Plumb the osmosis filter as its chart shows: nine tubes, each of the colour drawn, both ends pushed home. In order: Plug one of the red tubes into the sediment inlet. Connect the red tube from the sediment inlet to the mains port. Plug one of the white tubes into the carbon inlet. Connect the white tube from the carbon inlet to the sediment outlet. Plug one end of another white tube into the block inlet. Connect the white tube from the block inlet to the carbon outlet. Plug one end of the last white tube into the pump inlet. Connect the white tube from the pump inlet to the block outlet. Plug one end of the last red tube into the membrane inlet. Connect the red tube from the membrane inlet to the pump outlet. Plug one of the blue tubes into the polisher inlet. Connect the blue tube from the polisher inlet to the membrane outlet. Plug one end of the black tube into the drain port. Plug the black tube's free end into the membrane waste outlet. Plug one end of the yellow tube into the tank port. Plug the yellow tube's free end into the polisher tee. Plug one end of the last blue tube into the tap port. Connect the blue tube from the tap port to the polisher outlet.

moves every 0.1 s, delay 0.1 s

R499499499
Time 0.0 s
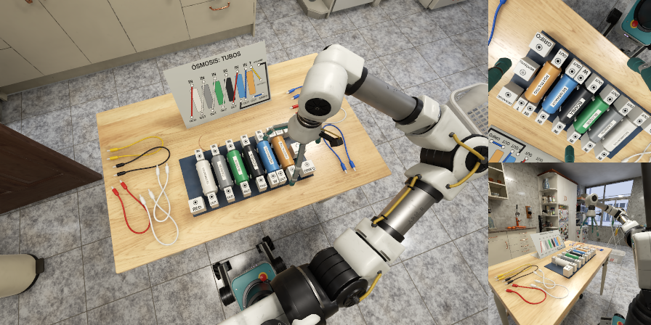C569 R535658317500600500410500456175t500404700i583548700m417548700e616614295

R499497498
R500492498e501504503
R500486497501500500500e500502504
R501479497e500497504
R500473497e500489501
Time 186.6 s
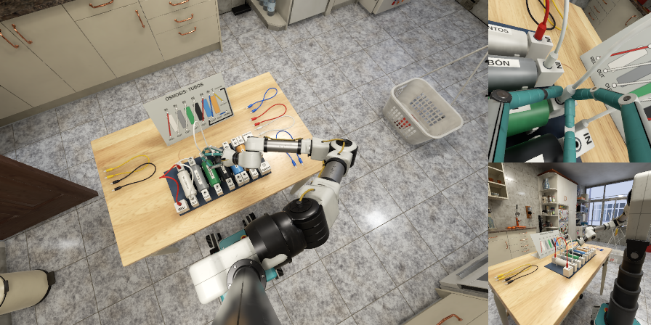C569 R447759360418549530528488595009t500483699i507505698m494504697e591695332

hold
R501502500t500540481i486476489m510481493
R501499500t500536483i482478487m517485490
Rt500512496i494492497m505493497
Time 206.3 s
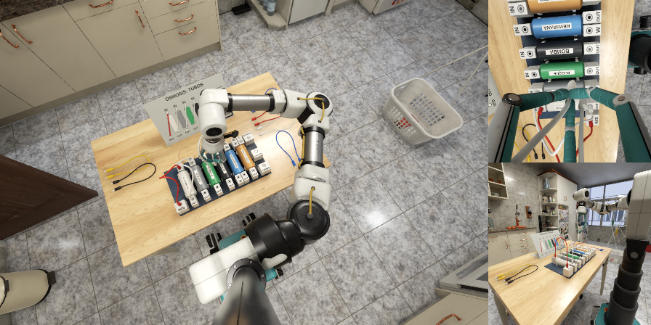C569 R466712332489599499483497402002t500493700i505502700m492505701e557661358

R465519454499515494500
R468528459499515495500
R473536463499514495500
R479544470500512496500
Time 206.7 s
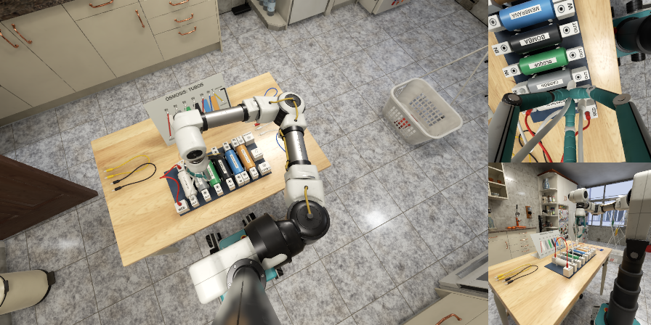C569 R454721316497600499463498407002t500493700i505502700m492505701e532665359

R484549476500509497500e474525493
R489548483500507498500e485523494
R493544489
R496534493
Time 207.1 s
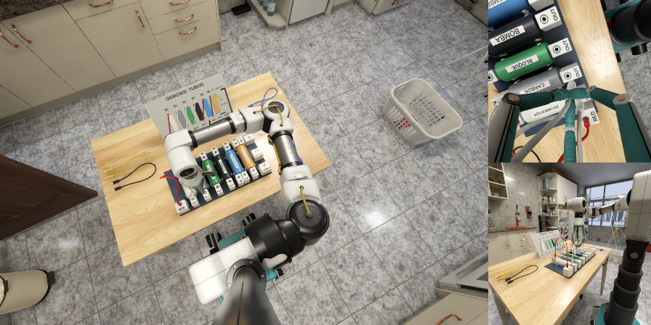C569 R451735310500600499455500411002t500493700i505502700m492505701e525670357

R498524496500501500500
R499513497
hold
hold
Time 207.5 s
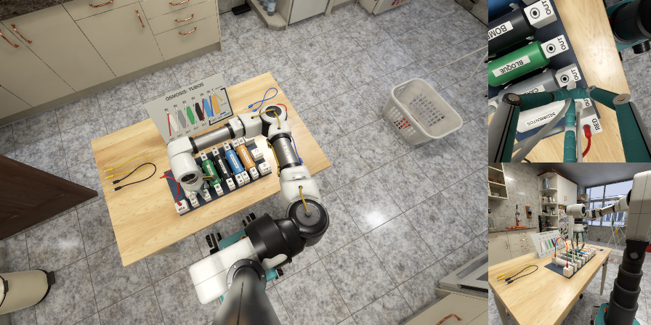C569 R450743309501600499454500411002t500493700i505502700m492505701e524675356

R500499499501500500500
hold
hold
hold
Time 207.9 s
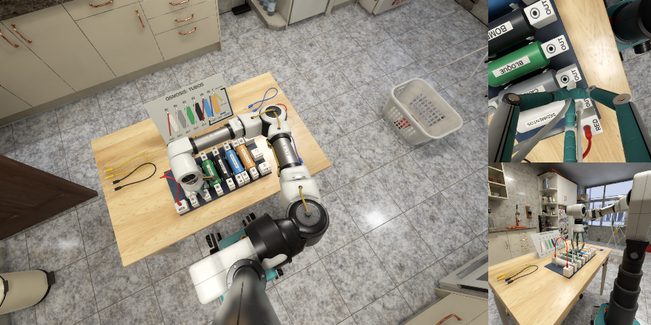C569 R450743309501600500454500411002t500493700i505502700m492505701e524676356

hold
hold
hold
R500492499500499500500
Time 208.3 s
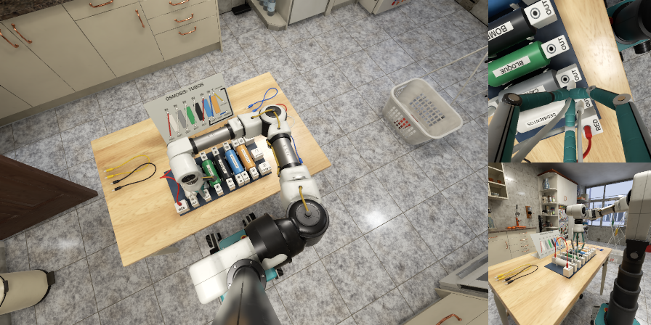C569 R450743309501600500454500411002t500493700i505502700m492505701e524676356

R502485500500496500500
R507480503500489500500
R513480506500481500500
R519485510500470500500
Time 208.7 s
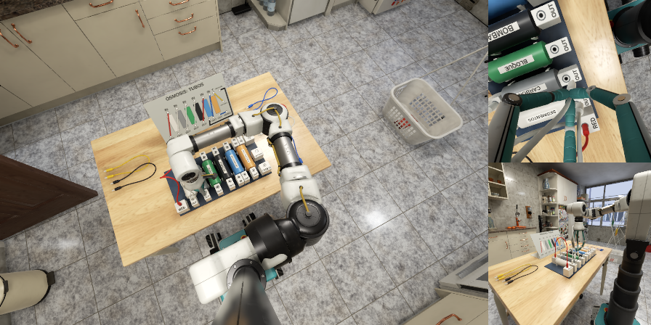C569 R451739310501600500461500408002t500493700i505502700m492505701e525674357

R522489514500463500500
R524493516500458500500
R524495517500456500500
R524496518500455500500
